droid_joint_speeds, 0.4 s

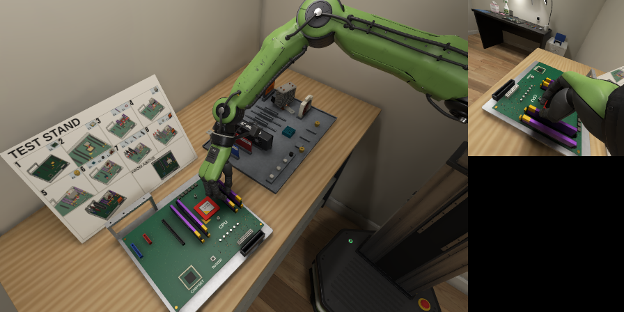R joints -47 105 80 30 110, 453 -482 88, -3 31 -95, 99 15 1, 7, tips 15 36 124, 23 58 125, 6 57 125, -10 40 63. Torso joints 693. Base. Camera 684 -168 730, -41 -48 -78, -76 65 0

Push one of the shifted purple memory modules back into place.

[0.00, -0.11, -0.14, 0.17, 0.11, 0.58, -0.001, -0.043, 0.000, 0.001, 0.044, -0.001, 0.000, 0.042, 0.002, 0.000, 0.001, 0.002, -0.001, 0.000, 0.000, 0.000]
